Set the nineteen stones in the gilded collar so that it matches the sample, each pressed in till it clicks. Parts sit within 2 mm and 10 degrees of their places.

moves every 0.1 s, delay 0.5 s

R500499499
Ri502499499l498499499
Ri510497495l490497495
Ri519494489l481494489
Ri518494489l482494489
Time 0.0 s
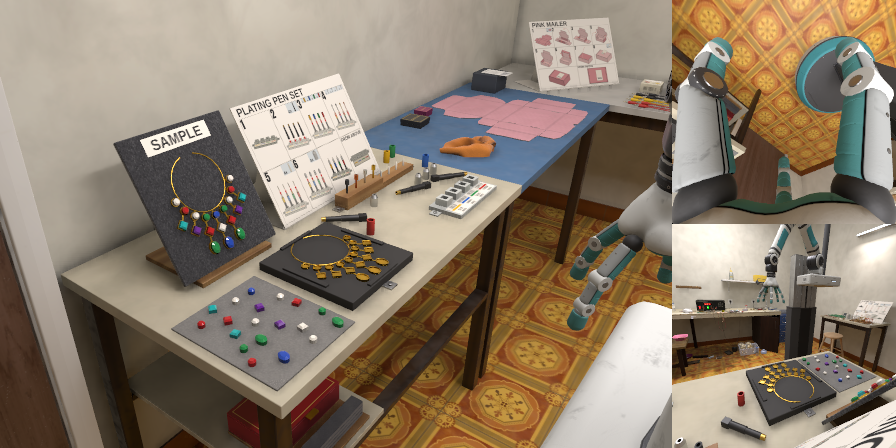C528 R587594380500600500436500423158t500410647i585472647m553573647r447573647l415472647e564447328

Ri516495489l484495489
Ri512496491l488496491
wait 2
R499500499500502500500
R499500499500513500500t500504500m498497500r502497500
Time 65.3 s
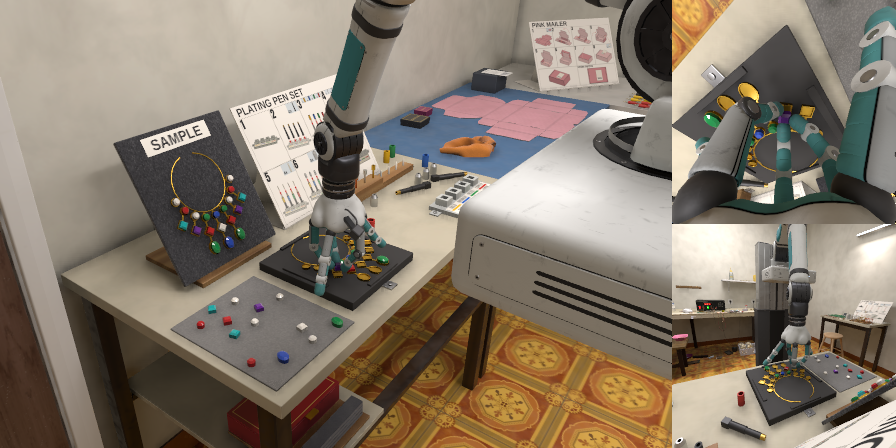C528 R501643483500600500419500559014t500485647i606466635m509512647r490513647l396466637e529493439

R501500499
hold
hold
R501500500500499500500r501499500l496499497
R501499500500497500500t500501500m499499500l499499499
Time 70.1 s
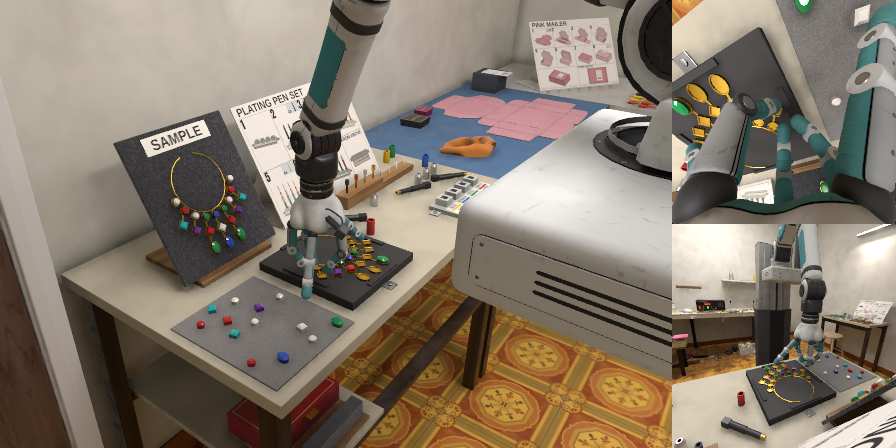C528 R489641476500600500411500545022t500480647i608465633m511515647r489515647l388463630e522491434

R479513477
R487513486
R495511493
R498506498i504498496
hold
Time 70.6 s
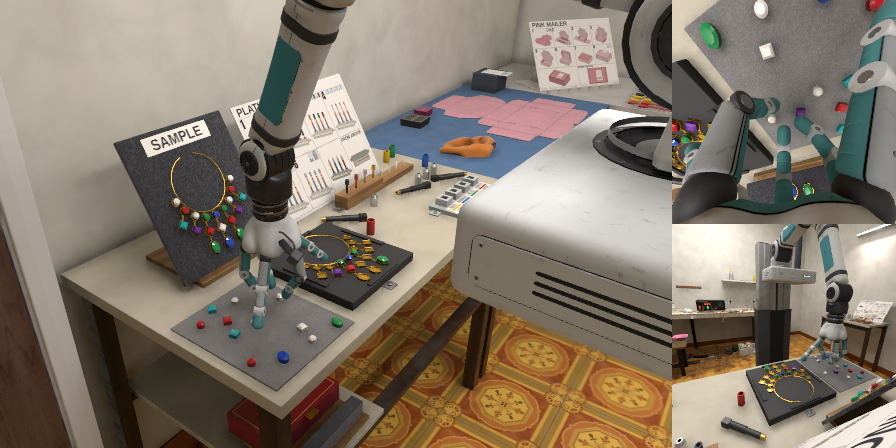C528 R470642457500600500411500545026t500479647i610464632m513517647r488517646l388463629e510492423

R501499500i503499497
Ri500500499
Rt500502500m499499500r501499500
R501504500t500505500m497496500r503496500
R501508500t500505500
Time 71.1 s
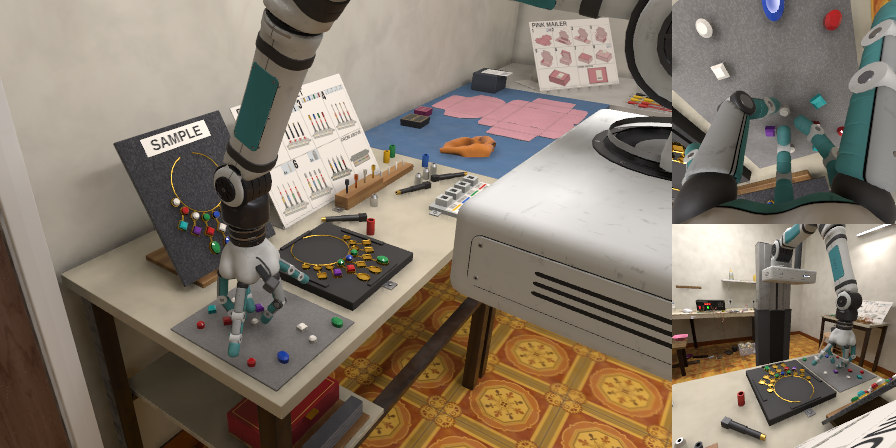C528 R463649450500600500411500545026t500479647i611464631m513517647r488517646l388463629e506498419

R501508500t500505500m496496500r503496500
R501504500t500505500m496496500r503496500
Rt500504500m497496500r503496500
R502502500t500504498i503499497m498497498r502498498l501501501
Ri502499498m498497498r502498498l504501503
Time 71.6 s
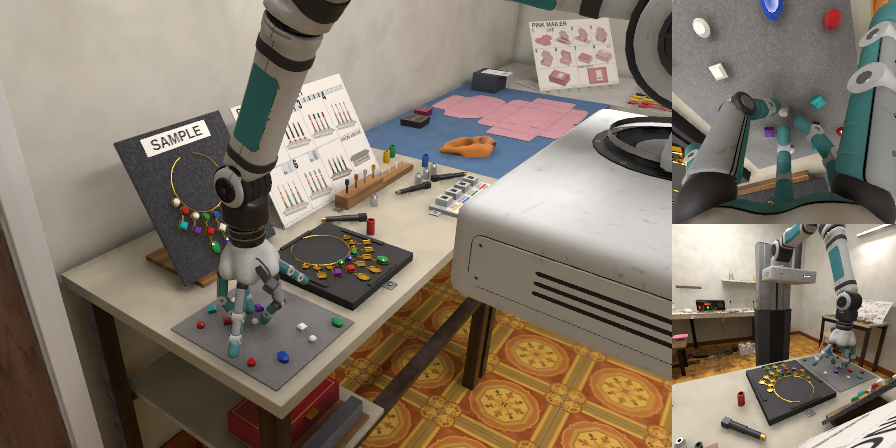C528 R463649450500600500411500545023t500481647i609465633m512516647r488516647l388463629e505499419

Rt500504498i501500499m497497498r502497498l505502504
Ri500500499l506502505
R503500499r501497499
R503496499
R503489501
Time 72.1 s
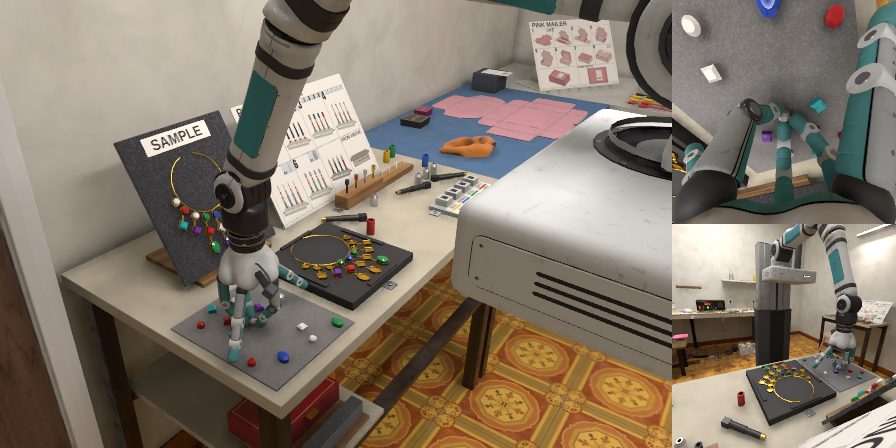C528 R463651450500600500411500545012t500487647i608465633m509511647r492511647l388463630e505501419

R508480509i503499497r502498499l502501501
R515476517500499500500
R524480527500498500500
R531487536500498500500
R534494540500498500500
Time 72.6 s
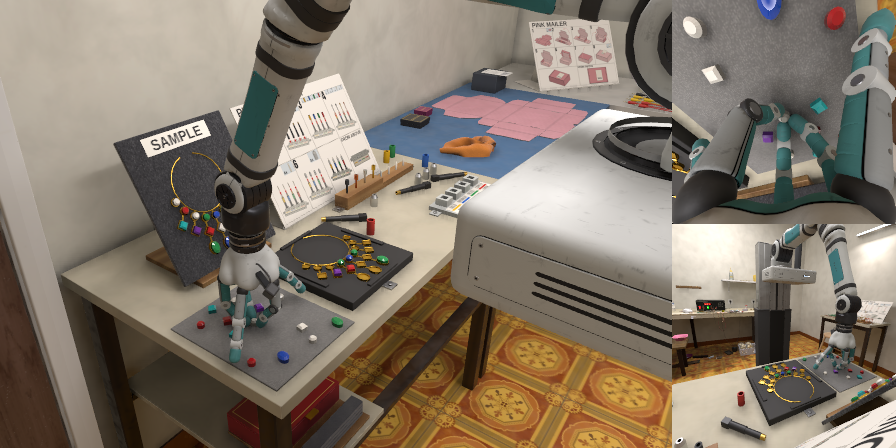C528 R463651450500600500411500545011t500487647i604466636m508511647r492511646l395466635e505500419

R535497541500498500500
R535499540500498500500
R534499539
R531500536500498500500
R526500531
